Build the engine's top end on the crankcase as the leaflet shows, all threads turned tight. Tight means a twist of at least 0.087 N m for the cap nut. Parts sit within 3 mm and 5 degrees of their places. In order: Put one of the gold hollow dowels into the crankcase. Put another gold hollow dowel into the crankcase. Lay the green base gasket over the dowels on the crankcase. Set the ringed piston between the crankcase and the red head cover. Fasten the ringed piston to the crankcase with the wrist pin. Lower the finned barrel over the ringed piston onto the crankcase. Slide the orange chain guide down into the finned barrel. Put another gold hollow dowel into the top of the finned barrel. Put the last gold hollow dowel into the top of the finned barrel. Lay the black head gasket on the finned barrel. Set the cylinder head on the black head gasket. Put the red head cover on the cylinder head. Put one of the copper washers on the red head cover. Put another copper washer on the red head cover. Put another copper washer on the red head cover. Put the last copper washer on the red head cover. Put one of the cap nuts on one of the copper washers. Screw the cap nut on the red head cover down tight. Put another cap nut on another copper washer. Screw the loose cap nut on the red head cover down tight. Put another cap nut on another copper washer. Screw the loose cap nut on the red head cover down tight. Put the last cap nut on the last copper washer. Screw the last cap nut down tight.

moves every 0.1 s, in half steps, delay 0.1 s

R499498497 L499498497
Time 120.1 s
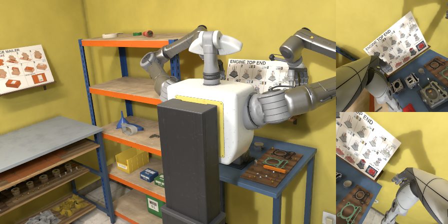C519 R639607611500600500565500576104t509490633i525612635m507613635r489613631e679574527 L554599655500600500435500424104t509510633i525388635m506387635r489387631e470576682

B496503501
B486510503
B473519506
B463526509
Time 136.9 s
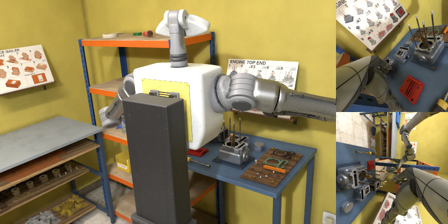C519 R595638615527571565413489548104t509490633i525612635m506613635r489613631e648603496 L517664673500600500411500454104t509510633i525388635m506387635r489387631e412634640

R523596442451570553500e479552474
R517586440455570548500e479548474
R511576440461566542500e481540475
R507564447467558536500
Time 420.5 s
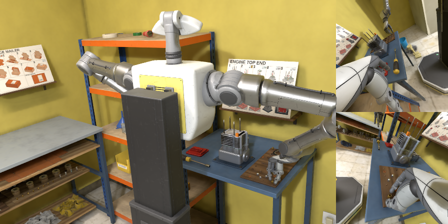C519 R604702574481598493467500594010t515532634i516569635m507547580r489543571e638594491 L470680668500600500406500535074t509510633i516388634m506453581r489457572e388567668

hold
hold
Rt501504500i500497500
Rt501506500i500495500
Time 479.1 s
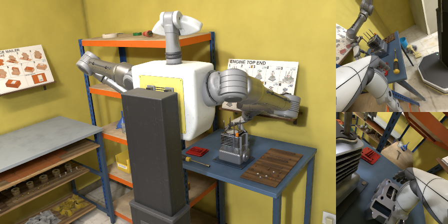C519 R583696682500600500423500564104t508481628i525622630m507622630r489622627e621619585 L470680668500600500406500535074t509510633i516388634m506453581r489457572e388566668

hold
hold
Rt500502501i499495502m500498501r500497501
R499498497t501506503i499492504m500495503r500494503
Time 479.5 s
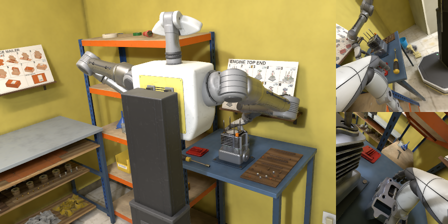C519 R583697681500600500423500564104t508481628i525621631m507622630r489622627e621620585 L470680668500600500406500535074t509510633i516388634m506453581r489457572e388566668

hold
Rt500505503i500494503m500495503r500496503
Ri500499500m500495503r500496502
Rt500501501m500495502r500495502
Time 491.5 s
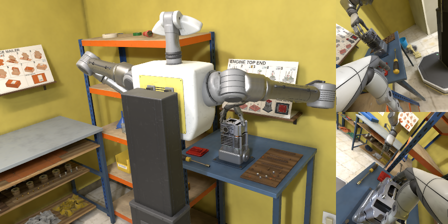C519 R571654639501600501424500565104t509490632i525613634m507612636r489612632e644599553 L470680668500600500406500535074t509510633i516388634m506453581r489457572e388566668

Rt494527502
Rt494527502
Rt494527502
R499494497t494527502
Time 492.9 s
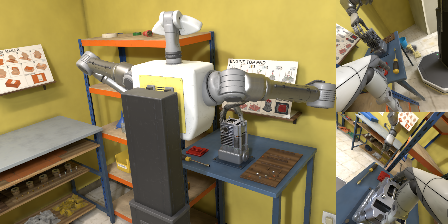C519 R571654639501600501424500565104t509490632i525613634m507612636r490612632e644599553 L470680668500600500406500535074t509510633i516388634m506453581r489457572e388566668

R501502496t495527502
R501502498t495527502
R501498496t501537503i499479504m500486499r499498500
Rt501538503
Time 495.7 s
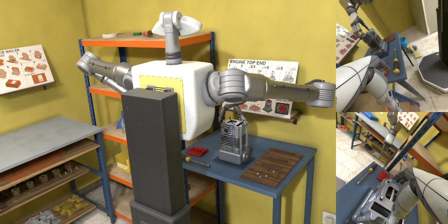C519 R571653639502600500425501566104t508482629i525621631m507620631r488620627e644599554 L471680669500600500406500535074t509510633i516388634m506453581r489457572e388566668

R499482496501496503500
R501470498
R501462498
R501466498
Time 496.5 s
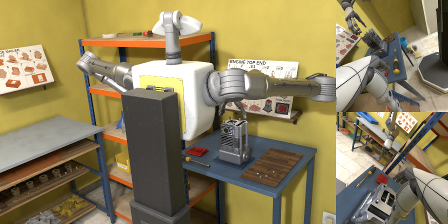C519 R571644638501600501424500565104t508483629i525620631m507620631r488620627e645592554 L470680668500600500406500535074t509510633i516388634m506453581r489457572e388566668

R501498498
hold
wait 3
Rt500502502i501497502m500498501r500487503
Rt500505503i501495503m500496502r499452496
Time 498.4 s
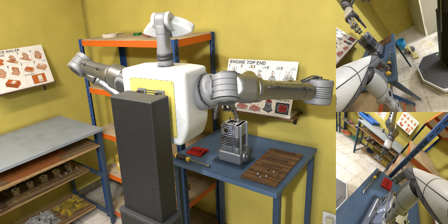C519 R556643624501600501424500564104t509490633i525612635m507613635r489543571e632592541 L456679654500600501406500535074t509510633i516388634m506453581r489457572e374566654

B468504501
B484502500
hold
hold
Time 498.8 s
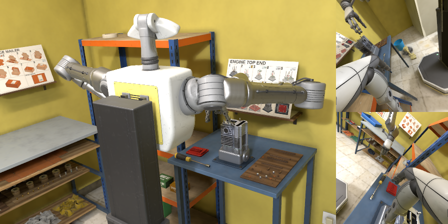C519 R550643619501600501424500564104t509490633i525612635m507613635r489543571e625592535 L450680648500600501406500535074t509510633i516388634m506453581r489457572e368567648

hold
hold
hold
hold
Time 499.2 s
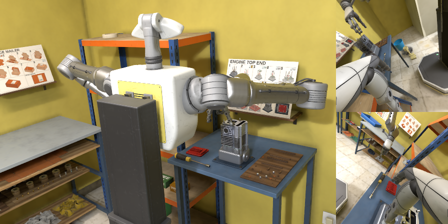C519 R551643619501600501423500564104t509490633i525612635m507613635r489543571e626592535 L450680649500600500406500535074t509510633i516388634m506453581r489457572e368566648

hold
hold
hold
R496508505500508500500t500502501i500497501m500498500
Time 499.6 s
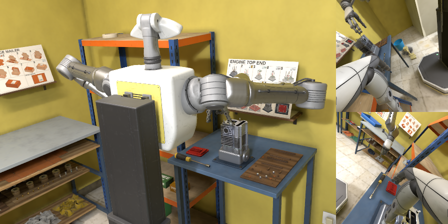C519 R551644620501600501424500564104t509490633i525612635m507613635r489543571e626592535 L451680649500600500406500535074t509510633i516388634m506453581r489457572e368567648

R489516513500516500500t501506501i500492501m500495500
R484528524500524500500t501509501i500489501m500492501
R483540534500530500500t502510500i500489500m500490500
R483546541502534501500t501507500i500490500m500489500
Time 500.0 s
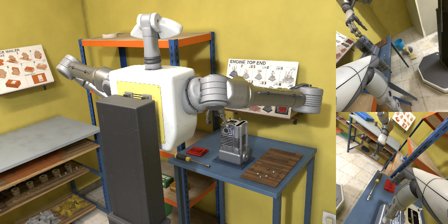C519 R548650625501600500436501577088t510498635i525601636m507605636r489543571e622601540 L450680649500600500406500535074t509510633i516388634m506453581r489457572e368566648

R482546542502536501500i500490500m500489500
R480546542502538501500t500502498i500489500m500489500
R478546541502538501500t501505500i500489500m500489500
R478546541502536501500t501509500i500489500m500489500
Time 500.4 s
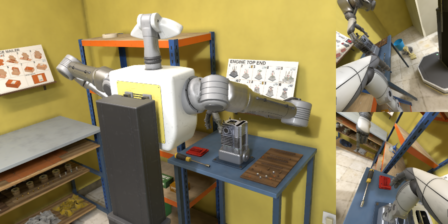C519 R544660636499600499460500591069t511504634i525588636m507591635r489543571e614617547 L451680649500600500406500535074t509510633i516388634m506453581r489457572e368566648

R480546542500536500500t502510500i500490500m500489500
R480546542501538498500t502511500i500495500m500495500
R480544542503538499500t502510500i500496500m500495500
R480546542502536501500t502510500m500496500
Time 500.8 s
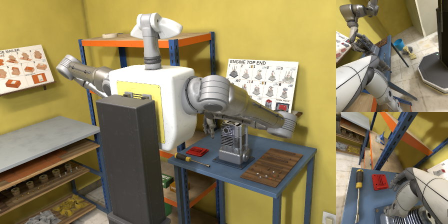C519 R539670646499600499487501599047t513517634i525579636m507581635r489543571e602630554 L450680649500600500406500535074t509510633i516388634m506453581r489457572e368566648

R480546542502536501500t500505499i500495499m500495499r500500499
R478546541503538499500t500499500i500500499m500499500r500501500
R480546542503538499500t500501500i500501500m500499500
R480546542503536499500t500503500i500501500m500499500
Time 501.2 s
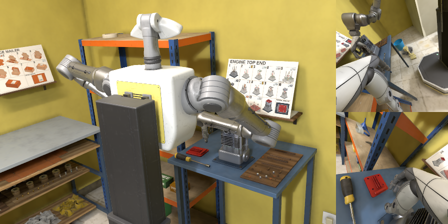C519 R535681656498600500515501599041t514520634i525577635m507578635r489544571e588640561 L450680649500600500406500535074t509510633i516388634m506453581r489457572e368566648

R480546542503536499500t501514498i499494499m500494498r500500498e432526535
R480546542502538501500t500501500i501500500m500501500r500499500
R480544542502536501500t500499501i500502501m500502501
R481542538503534499500
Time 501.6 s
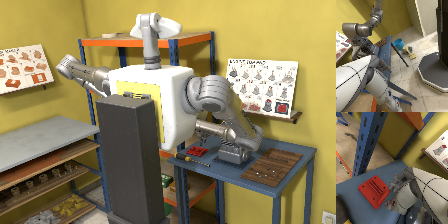C519 R530691666497600500541501591035t515526634i526576635m507577635r489543571e572646568 L450680649500600500406500535074t509510633i516388634m506453581r489457572e368567648

R483538534503532499500
R488528525502524501500
R493516515502516501500
R498508506503508499500
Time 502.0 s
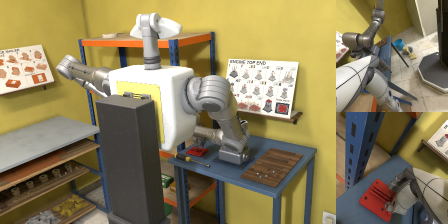C519 R527698672497600501557501582038t514524634i525578636m507578636r489543571e561647573 L450680649500600500406500535074t509510633i516388634m506453581r489457572e368566648

R499504502503504499500
hold
hold
R501498498500500500500
hold
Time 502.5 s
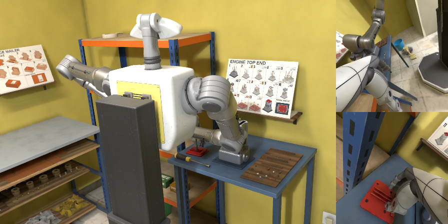C519 R527698673497600502559500581038t514524634i525578636m507578636r489543571e560647573 L450680649500600500406500535074t509510633i516388634m506453581r489457572e368567648

hold
hold
R494506498
R487516500500498500500
R489516501e494492511
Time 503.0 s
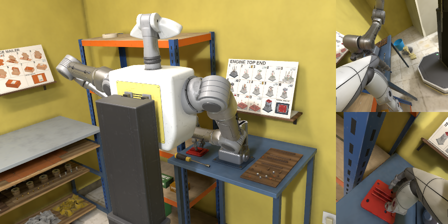C519 R526700673497600502558500581038t514524634i525578636m507578636r489543571e558648574 L450680649500600500406500535074t509510633i516388634m506453581r489457572e368567648

R494512500e505488512
R496510499e505488512
R498508499e503490509
R501506498e500494506
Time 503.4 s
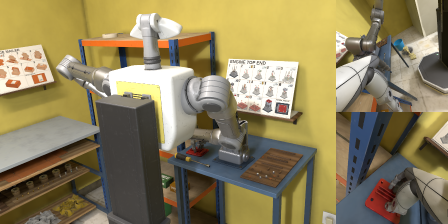C519 R525703674498600502558500581038t514524634i525578636m507577635r489543571e559646575 L450680649500600500406500535074t509510633i516388634m506453581r489457572e368567648

hold
Rt501505500i500495500m500497500
Rt501506500i500493500m500495500
hold
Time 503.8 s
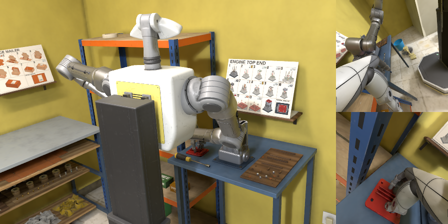C519 R525703674497600502558500582034t514525635i525575636m507575635r489543571e560645576 L450680649500600500406500535074t509510633i516388634m506453581r489457572e368567648

Rt501507499i500493499m500495500
Ri500493499m500495500
Rt501506499i500493499m500495500
R501506496t501505500i500499500m500496500
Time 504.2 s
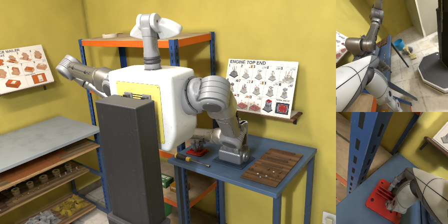C519 R525703674497600502558500582024t515529634i526569636m507569635r489543571e560645576 L450680649500600500406500535074t509510633i516388634m506453581r489457572e368567648

Rt500499500i500499500m500501500
Rt501512497i499494498m500496498r500501499
Rt502523493i498487496m500490496r500500497
Rt503532488i497482494m499485494
Rt503530489r500500497
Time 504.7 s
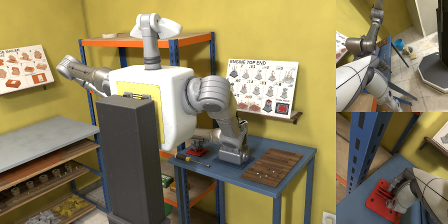C519 R525703674497600502558500581020t516532634i525568635m507568635r489543569e560645576 L450680649500600500406500535074t509510633i516388634m506453581r489457572e368567648

Rt503530489i498482494m499485494r500500497
Rt503530489r500500497
Rt503530489r500501497
Rt503530488i497483494r500501497
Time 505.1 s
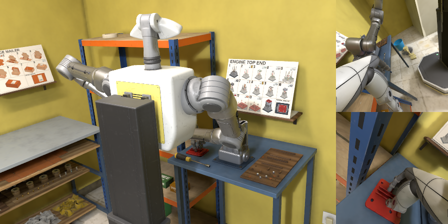C519 R525703674497600502558500581019t516532634i526567635m507568635r489543565e560645576 L450680649500600500406500535074t509510633i516388634m506453581r489457572e368567648

Rt503530488r500501497
R499502496t503530488r500501497
R499496496t503530489
R501492496t502529489r500501498
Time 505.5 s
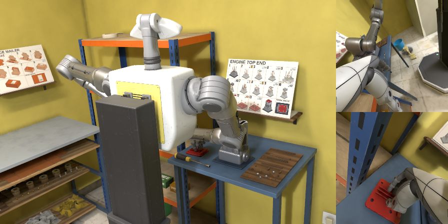C519 R525702674497600502558500581010t517538632i525562634m507565634r489545562e560645576 L450680649500600500406500535074t509510633i516388634m506453581r489457572e368567648

R501492496t502523491r500501499
R501486496t502524490r500501499
R501482496t502525489i498488495m499487494
R501482496t502526489
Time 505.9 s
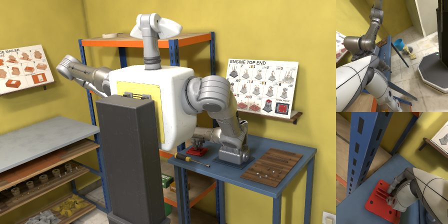C519 R525700674497600502558500581009t517538633i525561634m507565634r489546560e560645576 L450680649500600500406500535074t509510633i516388634m506453581r489457572e368566648

R499482497t502526489
R499486497t502526489
R501490498t502526489
Rt502526489
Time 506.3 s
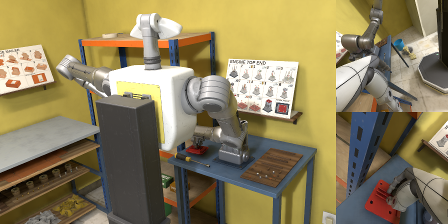C519 R525698674497600502558500581009t517538633i525561634m506565634r489546560e561644576 L450680649500600500406500535074t509510633i516388634m506453581r489457572e368566648

Rt502526489
Rt502526489
Rt502526489
Rt502526489
Rt502526489
Rt502526489
R501488496t502526489
R504476493t502526489
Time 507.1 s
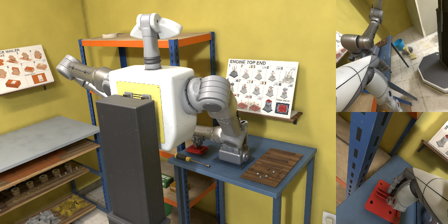C519 R525697674497600502558500581010t517538633i525562634m506565634r489546560e561644576 L450680649500600500406500535074t509510633i516388634m506453581r489457572e368566648

R509460490500502500500t502526489
R514446488499504502500t502526489e520484504
R517436487499506502500t502526489e523482507
R518432485498506499500t502526489e521482507
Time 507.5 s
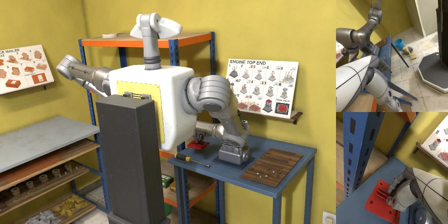C519 R527688672496600502560501580010t517538633i525562634m506565634r489546560e564643576 L450680649500600500406500535074t509510633i516388634m506453581r489457572e368566648

R518428485498506499500t502526489e518482508
R520426485497506501500t502526489e518480508
R520428485t502526489e516480509
R518428485498504499500t502526489e519474513
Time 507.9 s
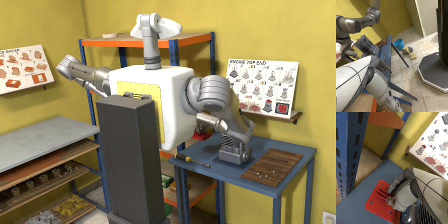C519 R532671669496600501563502578010t517538633i525562634m506565634r489546560e570638577 L450680649500600500406500535074t509510633i516388634m506453581r489457572e368566648

R520426485500506500500t502526489e534456519
R520426485499506502500t502526489e544438525
R520428485497506501500t502526489e549428524
R522430484497506501500t502526489e547422524
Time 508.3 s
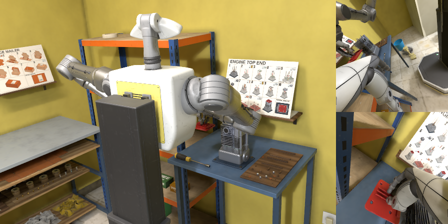C519 R535658666495600501566502575010t517537633i525562634m506565634r489546560e577631580 L450680649500600500406500535074t509510633i516388634m506453581r489457572e368566648

R525434481t502526489e550422514
R531438474498504499500t502526489e546440502
R541448471t502526489e539464490
R548456467499502502500t502526489e548460482
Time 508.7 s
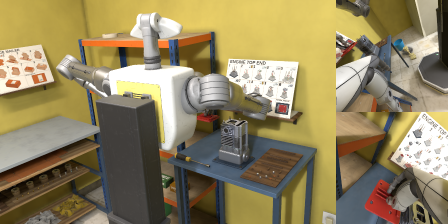C519 R543644661495600501569503573010t517537633i525562634m506565634r489546560e590615581 L450680649500600500406500535074t509510633i516388634m506453581r489457572e368566648

R554464465t502526489e563442474
R557470462t502526489e565436469
R555476461t502526489e554456463
R552484462t502526489
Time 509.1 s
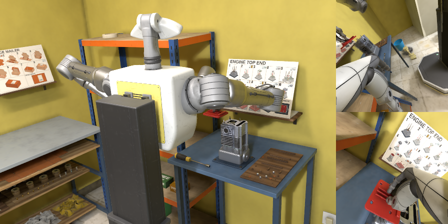C519 R554638654495600501569503572010t517537633i525562634m506565634r489546560e603604573 L451680649500600500406500535074t509510633i516388634m506453581r489457572e368566648

R550492464t502526489
R550496464t502526489
R547498465t502526489
R545502466t502526489
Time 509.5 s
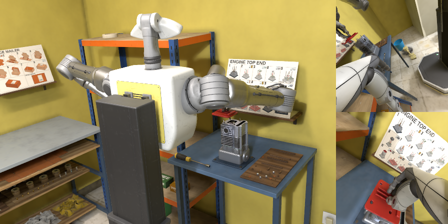C519 R565637647494600501569503573010t517537633i525562634m506565634r489546560e611604563 L450680649500600500406500535074t509510633i516388634m506453581r489457572e368566648

R537502470t502526489
R527504475t502526489e518496472
R519506481498500499500t502526489
R515506486t502526489
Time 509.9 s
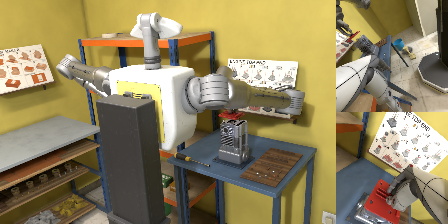C519 R572638642494600500569504573010t517537633i525562634m506565634r489546560e615604556 L451680649500600500406500535074t509510633i516388634m506453581r489457572e368566648

R509504490t502526489
R506502494t502526489
Rt502526489
Rt502526489
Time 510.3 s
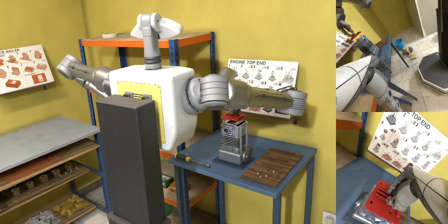C519 R573640641495600500569504572010t517538633i525562634m506565634r489546560e616604554 L451680649500600500406500535074t509510633i516388634m506453581r489457572e368566648

R499498496t502526489
Rt502526489
Rt502526489
R501496496t502526489
Rt502526489
Rt502526489
Rt502526489
R499500496501500498500t502526489
R499504496t502526489
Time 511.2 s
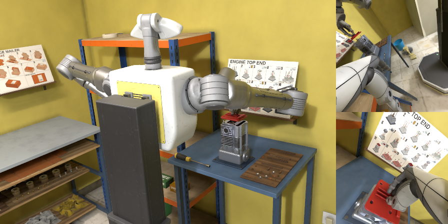C519 R573640640495600500569503572010t517537633i525562634m506565634r489546560e616605554 L450680649500600500406500535074t509510633i516388634m506453581r489457572e368566648

R499506496499502497500t502526489
R499506496t502526489
R499506496501500498500t502526489
R499504496t502526489
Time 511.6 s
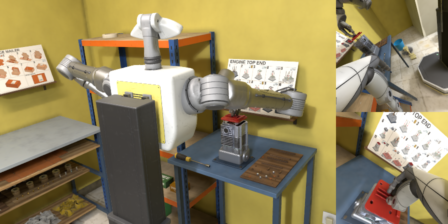C519 R573642640497600500569503572010t517538633i525562634m506565634r489546560e615606555 L450680649500600500406500535074t509510633i516388634m506453581r489457572e368566648

R501502496t502526489
R501502496t502526489
R501504496t502526489
R501504496t502526489
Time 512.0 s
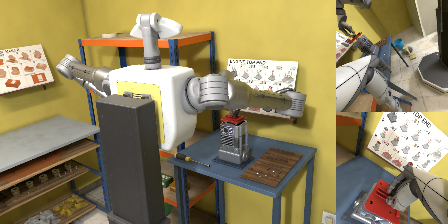C519 R573643640497600500569502572010t516537633i525561634m506565634r489546560e615606554 L450680649500600500406500535074t509510633i516388634m506453581r489457572e368566648

R501504496t502526489
R501504496t502526489
R501506496t502526489
R501506496t502526489
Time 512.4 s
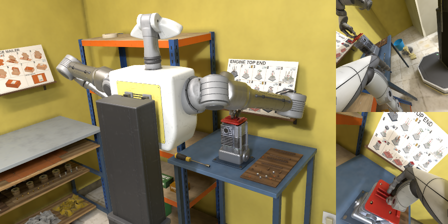C519 R573644640497600500569502572010t516537633i525561634m506565634r489546560e615607554 L450680649500600500406500535074t509510633i516388634m506453581r489457572e368566648

R501506496t502526489
R501504496t502526489
R501502496t502526489
Rt502526489
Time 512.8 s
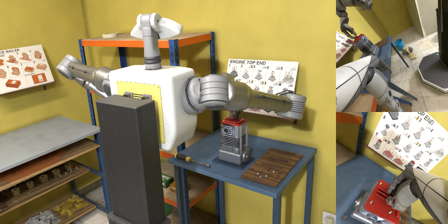C519 R573646640497600500569502572010t516537633i525561634m506565634r489546560e615608554 L450680649500600500406500535074t509510633i516388634m506453581r489457572e368566648

Rt502526489
Rt502526489
Rt502526489
R501500496t502526489
R501502496t502525490i498489496
Rt501517494i499494498m500492497r500499502
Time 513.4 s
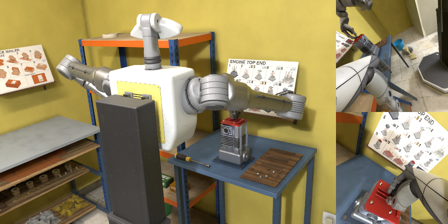C519 R573646640497600500569502572010t516537633i525561634m506565634r489546560e615608554 L450680649500600500406500535074t509510633i516388634m506453581r489457572e368566648

Rt499501499i500505500m500502499r500498506
Rt498491501i501513501m501509501r500497508
Rt498489501i501514501m500510501r500499506
Rt498487502r500500506
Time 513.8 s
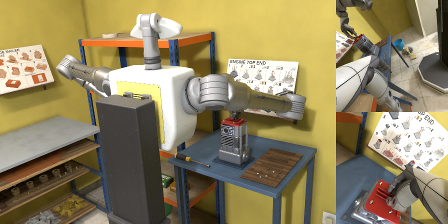C519 R573646640497600500569502572024t516532633i526572635m507572635r489543568e615608554 L450680649500600500406500535074t509510633i516388634m506453581r489457572e368567648

Rt498490501
Rt500498500
R499496496t500501500i500499501
R499488496t500503500
